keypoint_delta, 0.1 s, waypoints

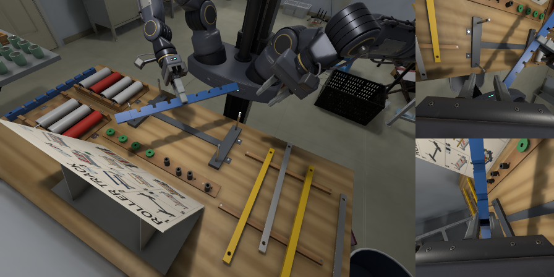R -51 393 469, 39 57 -73, -26 82 50, 18. L 189 332 431, -40 89 22, -78 -45 43, 36. Camera 1372, 5 77 63, 100 -7 0

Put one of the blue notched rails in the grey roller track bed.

R507493492470538513480507500 L506479492535528481542507477
